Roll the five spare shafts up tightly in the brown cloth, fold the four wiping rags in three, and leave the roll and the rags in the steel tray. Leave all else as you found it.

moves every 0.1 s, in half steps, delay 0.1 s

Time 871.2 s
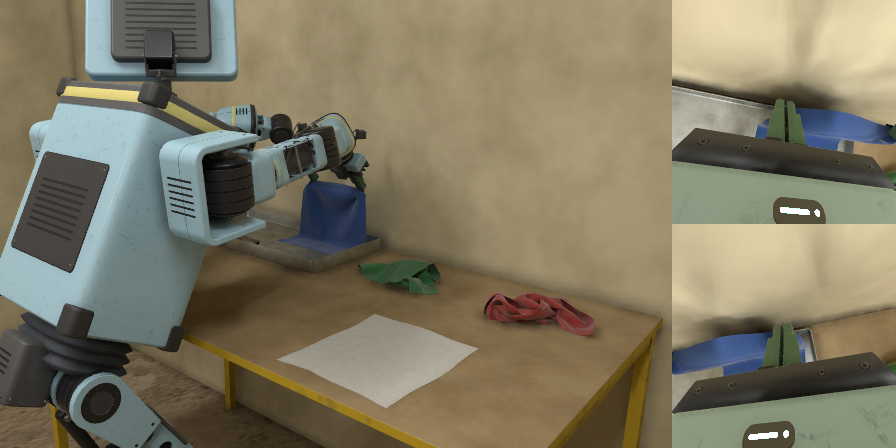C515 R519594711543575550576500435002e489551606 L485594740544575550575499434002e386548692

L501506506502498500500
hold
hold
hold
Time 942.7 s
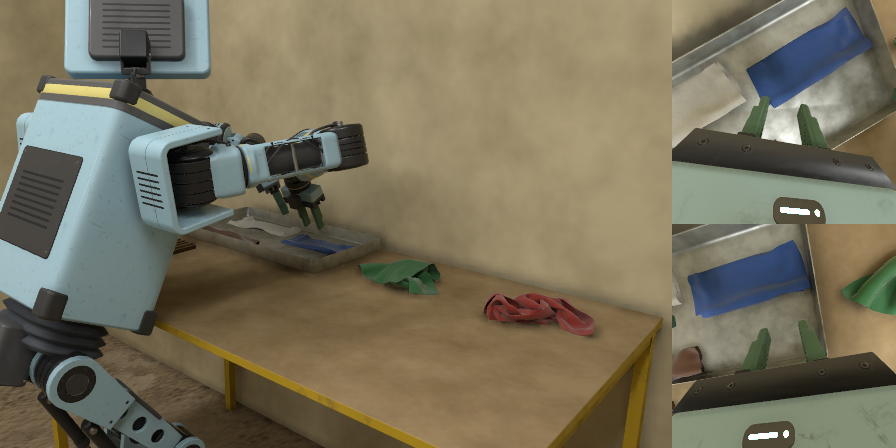C515 R487614675528590532576500435040e504548591 L464614715542591505512500401040e363559713

R500500500 B500459500
B499460500
B499460499
B499460499
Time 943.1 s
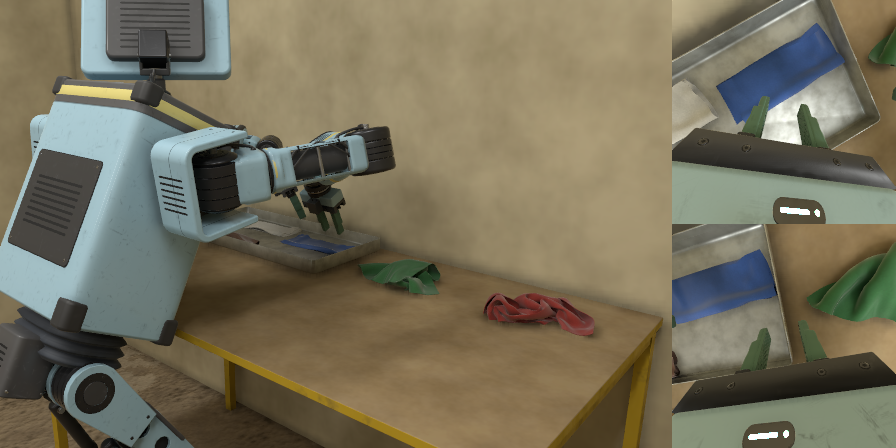C515 R500614663528590532576500435040e517548579 L478614703542591505512500401040e376559701

B499460500
B499460500
B500461500
B500462500
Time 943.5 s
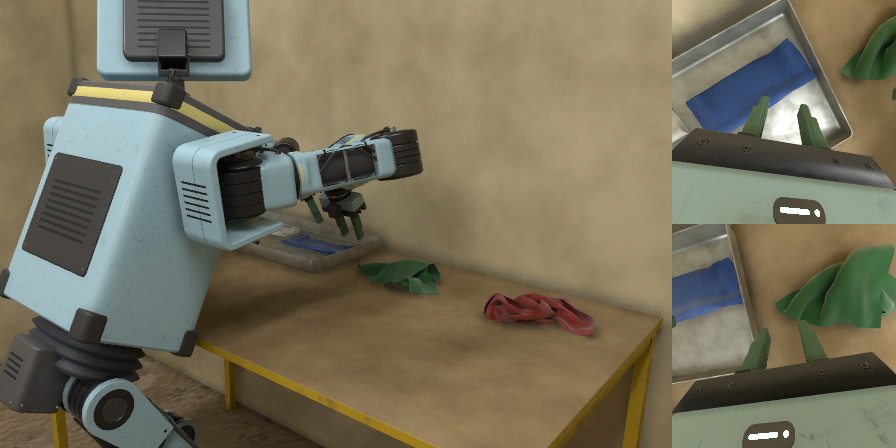C515 R513614651528590532576500435040e530548567 L490614691542591505512500401040e389559689

B499463500
B499464500
B499465500
B500467500
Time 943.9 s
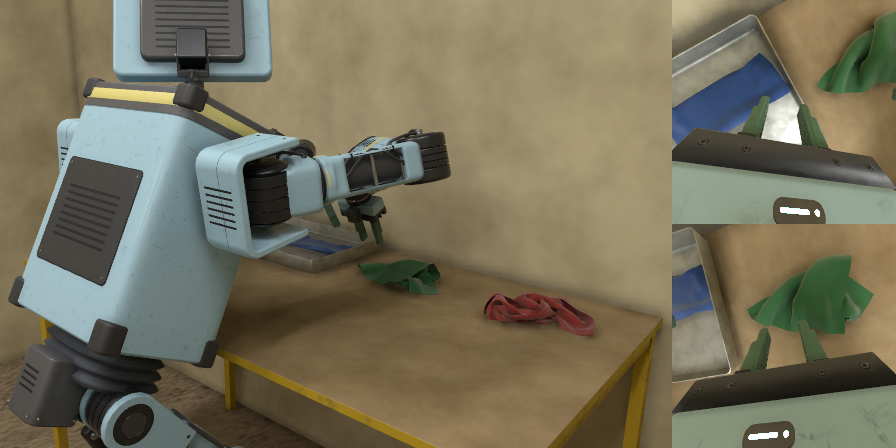C515 R524614640528590532576500435040e542548556 L502614681542591505512500401040e401559678

B500468500
B500469500
B499470500
B499472500
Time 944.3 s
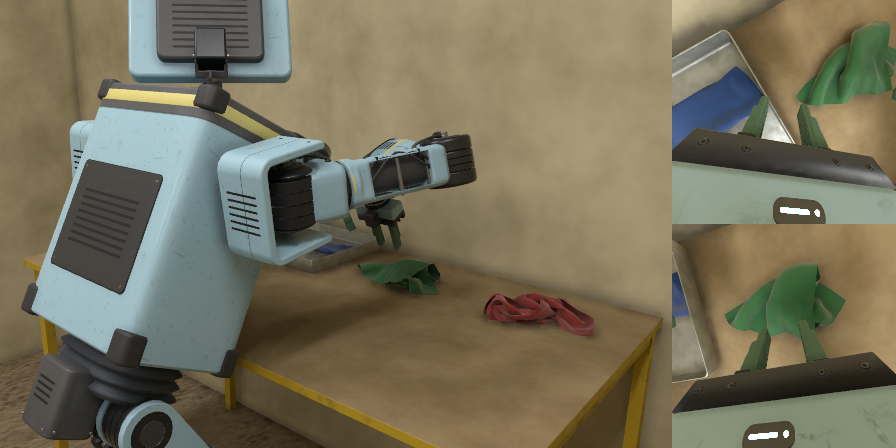C515 R535614631528590532576500435040e552548547 L512614672542591505512500401040e411559669

B499475500
B500477499
B500478499
B500480500
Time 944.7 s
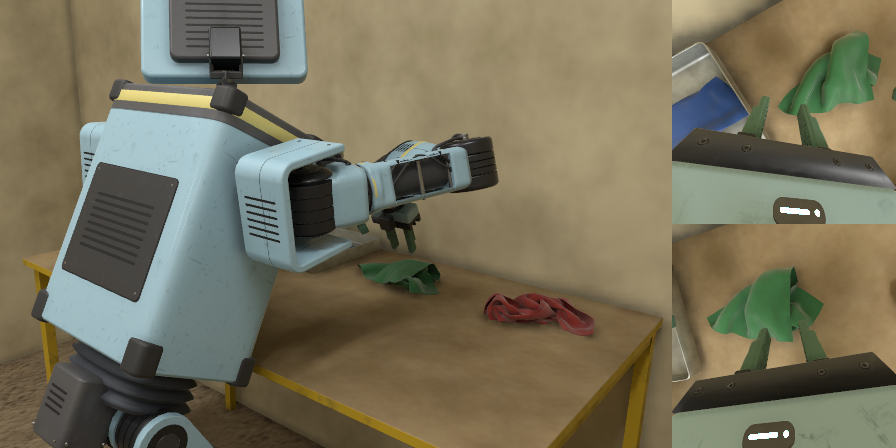C515 R543614624528590532576500435040e560548539 L520614664542591505512500401040e419559661

B499482500
B499485500
B500487500
B500489500
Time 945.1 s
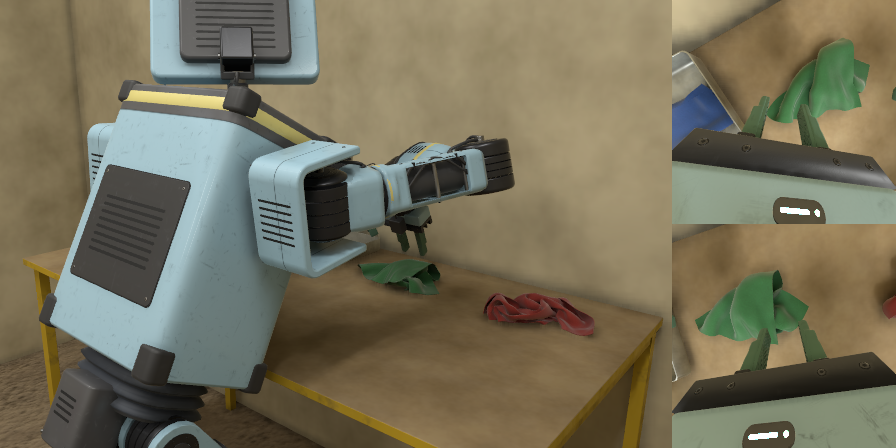C515 R548614619528590532576500435040e566548533 L526614659542591505512500401040e425559656

B500491500
B500493500
hold
B500499500
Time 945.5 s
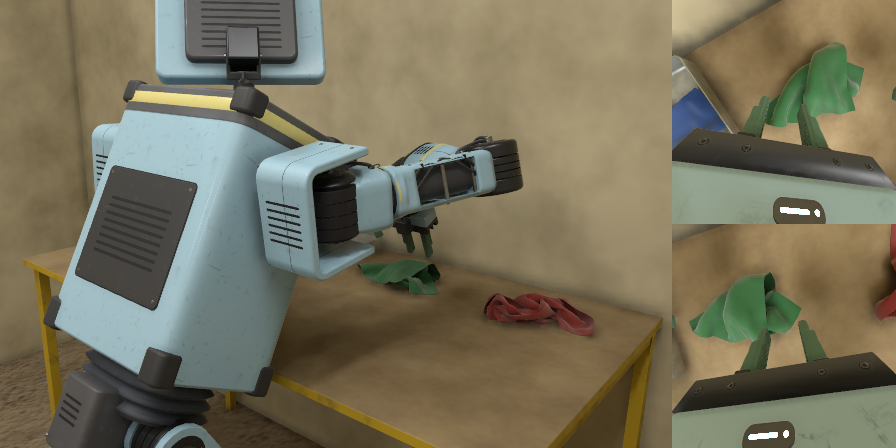C515 R551614616528590532576500435040e569548531 L529614656542591505512500401040e428559653

hold
hold
hold
R498504498501498504500 L498502500
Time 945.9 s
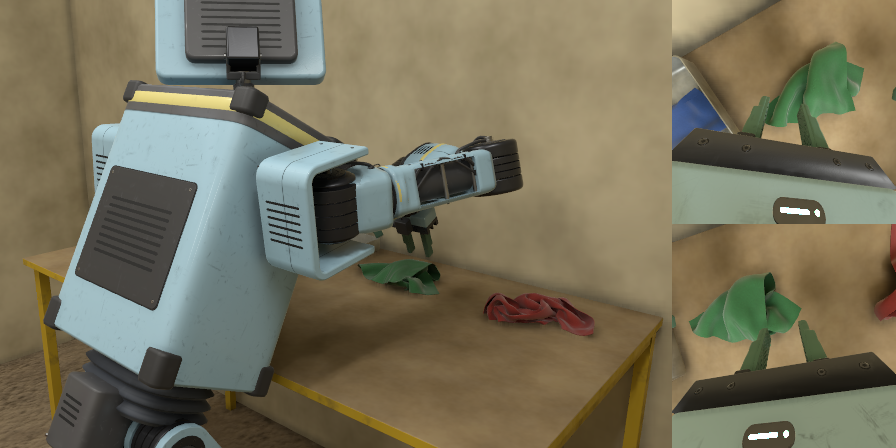C515 R551614616528590532576500435040e569548531 L528614657542591505512500401040e428559653

R496508497504496511500 L494506501
R497514495508494517500 L490512503
R495520493510490526497 L488516502500502500496
R493526491512488530500 L485518504
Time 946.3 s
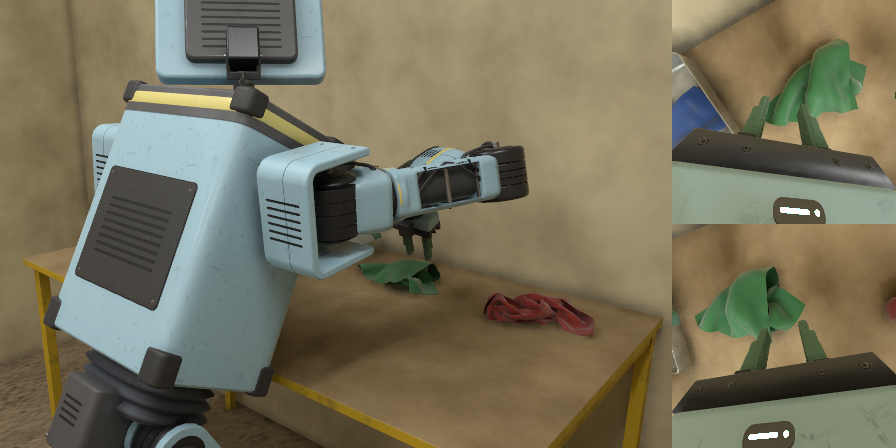C515 R550616616518591536577510437040e571550527 L527616657542590505512500401040e427560653

R491524491514488530497 L483520504500502500500
R492524489513488532500 L483520504500502500500
R492522489513488532500 L483518504500502500496
R491524491514488530500 L485518506
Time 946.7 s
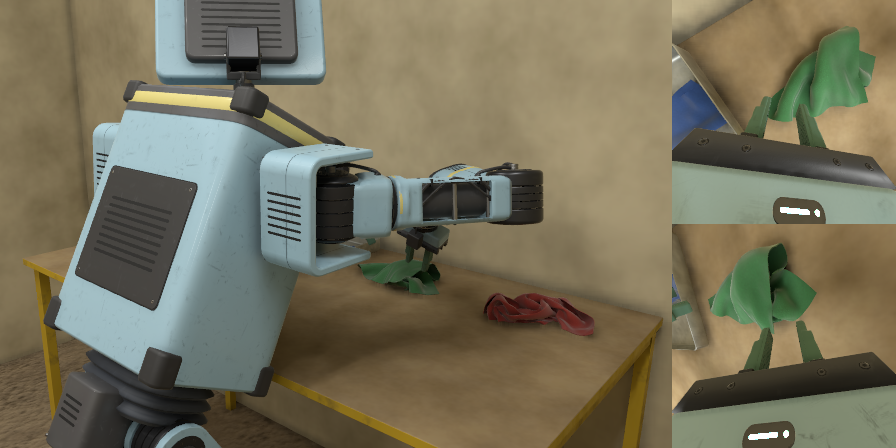C515 R548622613493589546578534447034e576558517 L524620658542590505510500401033e424562654

R491524495512490530500 L487522504500502500500
R490528499512492530500 L490526503
R490534503512492530497 L494528501
R489536506510492528500 L498530500
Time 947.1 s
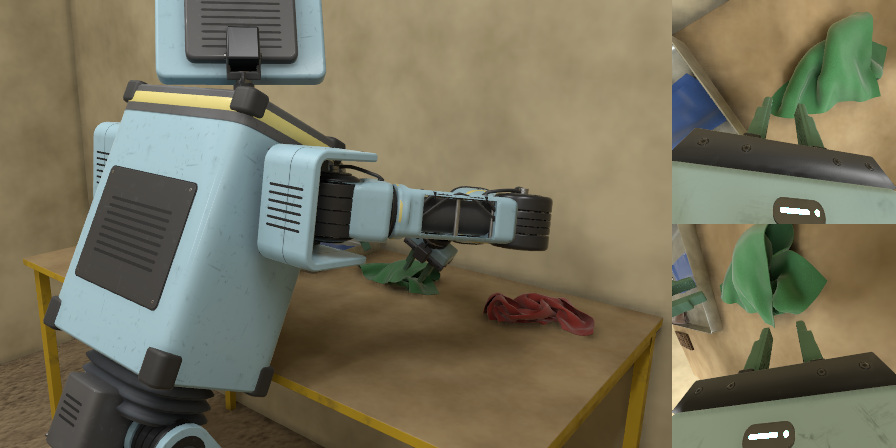C515 R546627613470580552571555456034e577567509 L521625658542590504509500400032e421564655

R491534509511494524500 L500532500
R491526507508496517500 L500524502
R493518505504498513500 L500514500
R495508503 L500506500
